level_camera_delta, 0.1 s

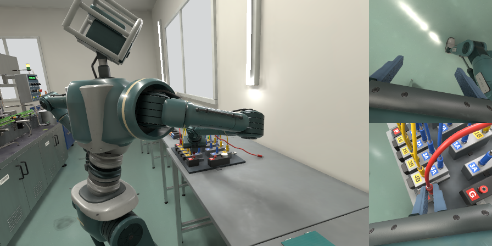R 28 386 1006, -2 75 66, 100 0 3, 12. L -528 541 1026, 1 100 -1, 73 -2 -68, 110. Base. Camera 1332, -1 22 97, 100 6 0

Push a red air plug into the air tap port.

R500504501500500500488 L500500500 B500500500
